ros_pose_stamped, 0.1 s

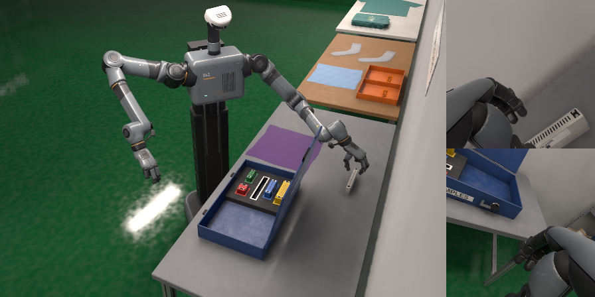R 452 -424 150, 0 1 -100, 96 26 1, 44, tips 17 16 123, 26 77 125, 6 77 124, -13 40 67. L 654 492 95, 9 5 -100, -74 -67 -9, 40, tips 16 -18 123, 26 -75 124, 6 -75 125, -13 -40 66. Base. Camera 1790 -504 1237, -77 24 -59, 31 95 -2
right_pose: {position: {x: 0.4522, y: -0.4238, z: 0.1502}, orientation: {x: -0.607, y: -0.795, z: -0.006, w: 0.001}}
right_gripper: {position: 0.0441}
right_thumb: {thumb_x: 0.0169, thumb_y: 0.0165, thumb_z: 0.1234}
right_index: {index_x: 0.0263, index_y: 0.0772, index_z: 0.1248}
right_middle: {middle_x: 0.0056, middle_y: 0.0771, middle_z: 0.1243}
right_ring: {ring_x: -0.0131, ring_y: 0.0403, ring_z: 0.0668}
left_pose: {position: {x: 0.6544, y: 0.4918, z: 0.0953}, orientation: {x: -0.914, y: 0.404, z: -0.030, w: 0.038}}
left_gripper: {position: 0.0398}
left_thumb: {thumb_x: 0.0163, thumb_y: -0.0185, thumb_z: 0.1234}
left_index: {index_x: 0.0261, index_y: -0.0747, index_z: 0.1244}
left_middle: {middle_x: 0.0056, middle_y: -0.0748, middle_z: 0.1247}
left_ring: {ring_x: -0.0131, ring_y: -0.0403, ring_z: 0.0663}
base: {forward: 0.0000, left: 0.0000, turn_left: 0.000}

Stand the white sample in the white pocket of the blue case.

right_pose: {position: {x: 0.4518, y: -0.4234, z: 0.1504}, orientation: {x: -0.607, y: -0.795, z: -0.006, w: 0.001}}
right_gripper: {position: 0.0444}
right_thumb: {thumb_x: 0.0170, thumb_y: 0.0163, thumb_z: 0.1234}
right_index: {index_x: 0.0263, index_y: 0.0771, index_z: 0.1256}
right_middle: {middle_x: 0.0056, middle_y: 0.0773, middle_z: 0.1244}
right_ring: {ring_x: -0.0131, ring_y: 0.0403, ring_z: 0.0672}
left_pose: {position: {x: 0.6556, y: 0.4897, z: 0.0961}, orientation: {x: -0.913, y: 0.405, z: -0.017, w: 0.040}}
left_gripper: {position: 0.0399}
left_thumb: {thumb_x: 0.0164, thumb_y: -0.0188, thumb_z: 0.1234}
left_index: {index_x: 0.0258, index_y: -0.0746, index_z: 0.1243}
left_middle: {middle_x: 0.0056, middle_y: -0.0743, middle_z: 0.1247}
left_ring: {ring_x: -0.0132, ring_y: -0.0404, ring_z: 0.0663}
